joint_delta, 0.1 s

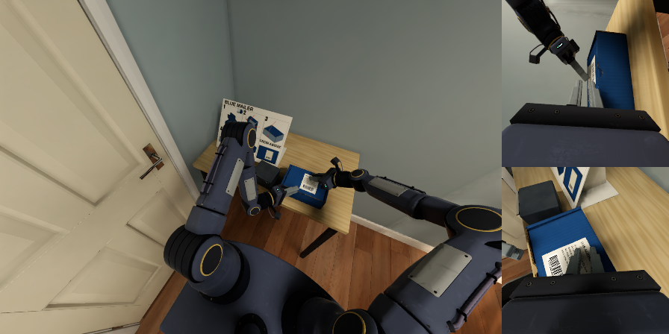R joints 19 65 30 81 -1 24 99, 608 -28 96, 26 69 -68, 94 -35 0, 16. L joints 2 71 -7 121 -41 -85 71, 487 30 109, 76 -64 -10, -8 7 -99, 12. Torso joints 576. Base. Camera 41 33 784, 55 28 -79, 45 -89 0

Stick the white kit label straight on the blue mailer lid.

R496493496506502502506500 L522463479569464468484538 B500500500
